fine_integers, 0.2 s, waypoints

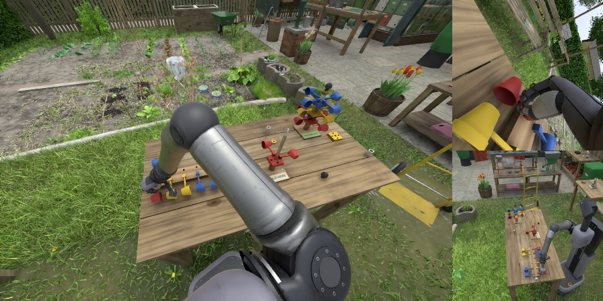R 523 54 42, 22 -7 -97, 29 96 0, 1, tips 13 32 104, 20 46 105, 6 46 105, -8 34 51. Base. Head -33 50. Camera 116 -43 646, 54 -35 -77, -54 -84 0
52318,5412,4232,4347,28794,-478,129,1278,3201,10408,2025,4580,10497,619,4600,10521,-822,3401,5125,0,0,0,-5757,8714

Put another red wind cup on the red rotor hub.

52307,5426,6162,4359,28795,-485,28,1448,4616,9868,1913,4072,10280,511,3876,10152,-824,3400,5088,-11,-17,0,-5734,8709
